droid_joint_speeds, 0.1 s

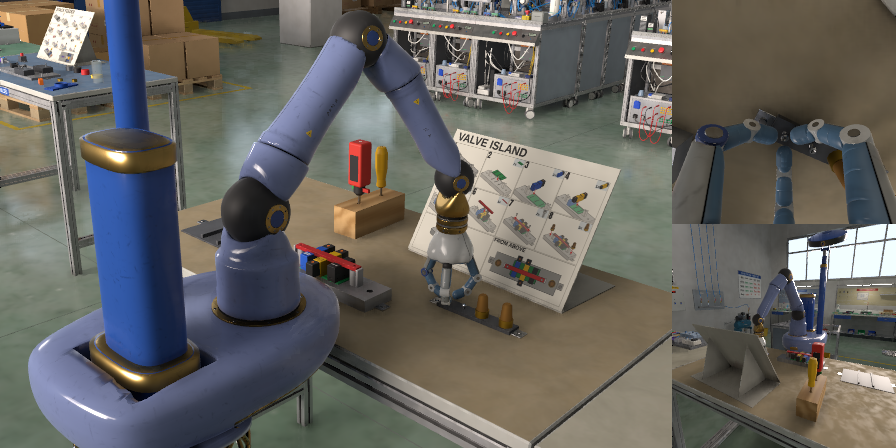R joints 0 36 -17 117 20 30 60, 456 -106 15, 0 -1 -100, -3 -100 1, 17, tips 0 -16 132, 14 8 132, -14 8 133. Torso joints 577. Base. Camera -710 -935 716, 67 65 -36, 70 -71 0

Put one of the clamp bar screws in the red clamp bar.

[0.01, 0.04, 0.02, 0.00, 0.02, -0.04, -0.01, 0.88, 0.000, 0.000, 0.000, 0.000, 0.000, 0.000, 0.000, 0.000, 0.000, 0.000, 0.000, 0.000, 0.00]
